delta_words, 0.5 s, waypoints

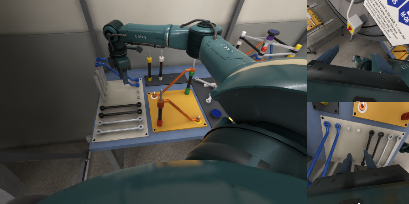R -136 414 516, 0 100 -1, 51 0 -86, 36. L -292 35 -236, -35 84 41, 68 -8 73, 110. Base. Head -42 48. Camera 559, 0 74 67, 100 0 0

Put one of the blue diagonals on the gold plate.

R left 31 down 2 near 5 cw 23 L right 0 B500500500 E501500
